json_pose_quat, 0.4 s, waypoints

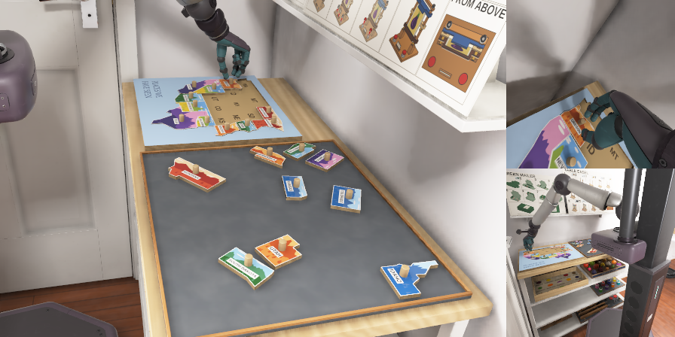R 670 382 50, 3 0 -100, 95 31 3, 20, tips 15 29 124, 24 64 125, 6 65 125, -10 41 62, -21 39 58. Base. Camera 165 -880 511, 37 79 -49, 92 -39 6
{"arm": {"position": [0.670, 0.382, 0.050], "rotation": [0.012, 0.588, 0.809, 0.009], "gripper": 0.020, "thumb": [0.015, 0.029, 0.124], "index": [0.024, 0.064, 0.125], "middle": [0.006, 0.065, 0.125], "ring": [-0.010, 0.041, 0.062], "little": [-0.021, 0.039, 0.058]}, "base": [0.000, 0.000, 0.000]}

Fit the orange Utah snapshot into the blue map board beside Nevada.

{"arm": {"position": [0.631, 0.234, 0.054], "rotation": [0.013, 0.606, 0.795, 0.012], "ring": [-0.010, 0.040, 0.065], "little": [-0.021, 0.039, 0.060]}}
